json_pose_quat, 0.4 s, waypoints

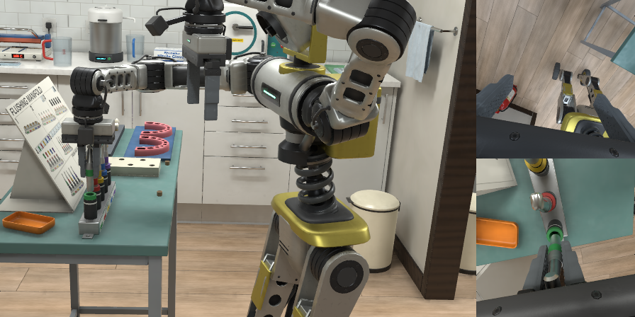R 498 -115 146, 0 0 -100, -97 25 0, 17. L 338 272 389, 0 0 -100, 0 -100 0, 110. Base. Camera 595 1270 626, -30 -91 -30, -95 30 5
{"right": {"position": [0.498, -0.115, 0.146], "rotation": [0.001, -0.614, 0.789, 0.001], "gripper": 0.017}, "left": {"position": [0.338, 0.272, 0.389], "rotation": [0.000, -1.000, -0.001, 0.000], "gripper": 0.110}, "base": [0.000, 0.000, 0.000]}

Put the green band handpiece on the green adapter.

{"right": {"position": [0.498, -0.115, 0.140], "rotation": [0.001, -0.616, 0.788, 0.001], "gripper": 0.000}}
